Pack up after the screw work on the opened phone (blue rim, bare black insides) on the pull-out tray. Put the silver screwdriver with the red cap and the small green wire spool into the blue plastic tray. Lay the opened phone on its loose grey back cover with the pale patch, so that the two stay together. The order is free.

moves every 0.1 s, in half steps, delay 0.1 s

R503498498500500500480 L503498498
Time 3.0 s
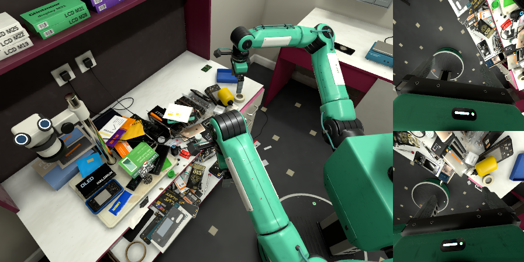C553 R546678447500600500492500600110e633643473 L522667335500600500492500600110e561648258

R505502497
R511510495
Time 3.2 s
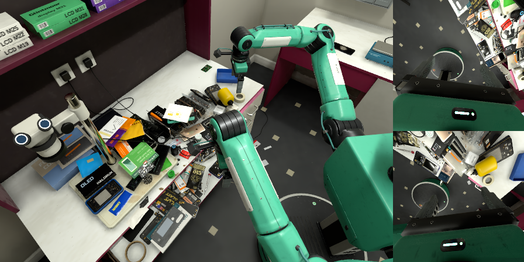C553 R546679447500600500492500600090e634643473 L522667335500600500492500600110e561648258

R522526490501496502500
R538544484499492503500e520552523
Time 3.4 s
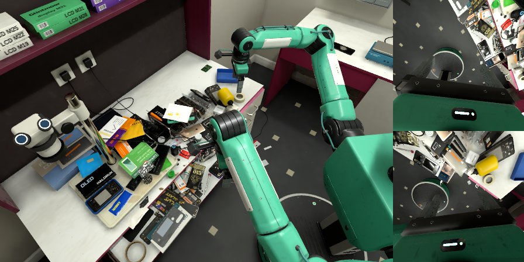C553 R548681446500600500491500600090e635646475 L522667335500600500492500600110e561648258

R548562478499486503500e535548520
R553574474498480504500e547530512
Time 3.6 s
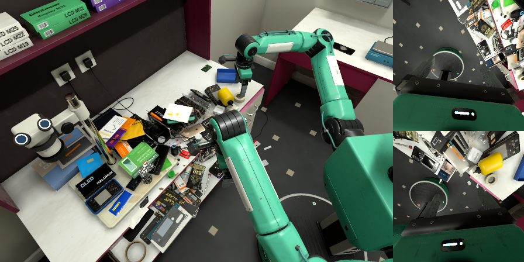C553 R553689444498600500486500599090e639652478 L522667335500600500492500600110e561648258

R558580471498478504500e554526509
R561584469498478504500e560516503
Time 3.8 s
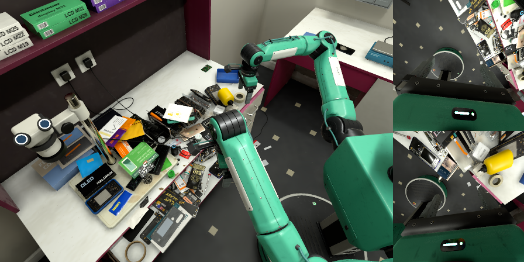C553 R559698441497600498477501597090e646655479 L522667335500600500492500600110e561648258

R555586468498476504500e553512500
R547586466498476504500e538508499 L502498499
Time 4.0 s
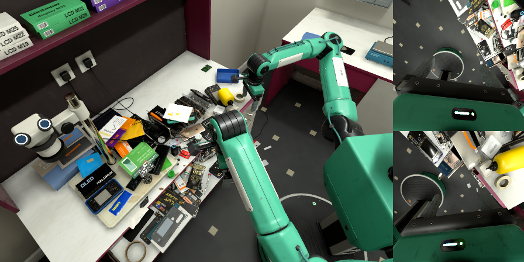C553 R565708438495600497468501595090e652656478 L523667335500600500492500600110e561648258

R526584456498476504500
R503582443498476504500
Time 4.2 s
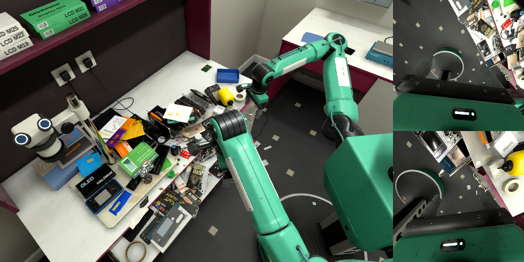C553 R568717433494600496460501591090e654657479 L523667335500600500492500600110e561648258

R474570433496476505500
R449554428496478505500
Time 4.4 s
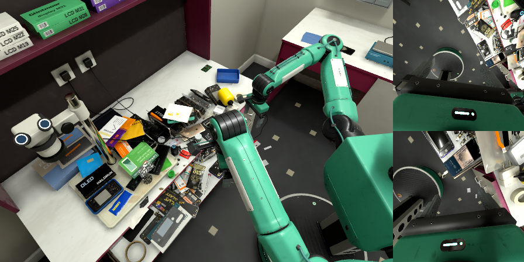C553 R566726426492600494451501587090e647663481 L522667335500600500492500600110e561648258

R434542426498478504500
R427538426498476504500
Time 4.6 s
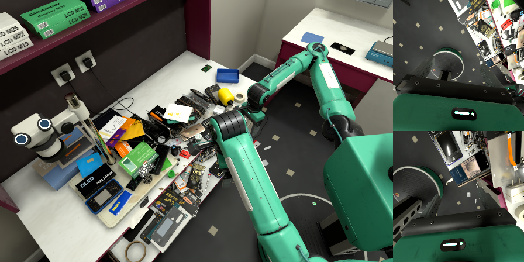C553 R558731418492599492444502583090e633680482 L522667335500600500492500600110e561648258

R426536429496476505500e382662471
R428538428497476507500e393630456
